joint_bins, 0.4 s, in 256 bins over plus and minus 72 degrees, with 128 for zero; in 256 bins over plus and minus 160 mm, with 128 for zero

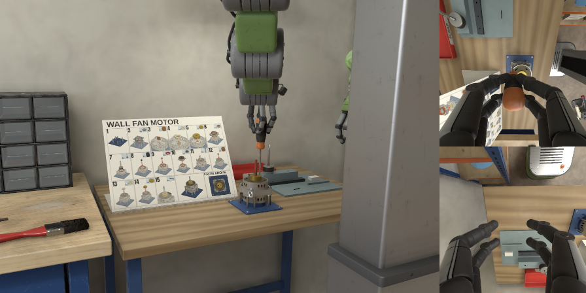R joints 29 -15 86 38 53 -139 -65, 458 -403 206, 0 0 -100, 0 100 0, 48, tips 19 -32 146, 18 32 147, -18 32 147, -18 -32 147. L joints -32 44 10 62 112 157 143, 561 -106 242, 0 0 -100, -100 3 0, 8, tips 19 13 146, 18 -11 146, -18 -11 146, -18 12 146. Torso joints 845. Base. Camera -519 538 423, 89 -41 -19, -42 -91 1

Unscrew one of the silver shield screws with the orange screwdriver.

128 128 128 128 128 128 128 96 128 128 128 128 128 128 128 128 128 128 128 128 128 122 142 117 132 122 53 0 128 128 128 128 128 129 128 128 128 128 128 128 128 128 128 128
